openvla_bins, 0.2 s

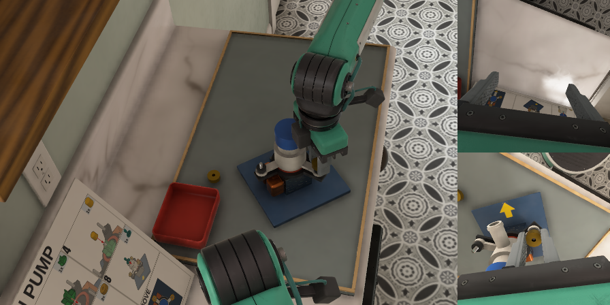R 161 17 1074, 11 61 78, 36 71 -61, 23. L 33 250 783, 10 62 78, -11 79 -61, 110. Base. Camera 980, -10 -61 -78

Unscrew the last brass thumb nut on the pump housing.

128 128 128 121 90 80 0 128 128 128 128 128 128 255 128 128 128
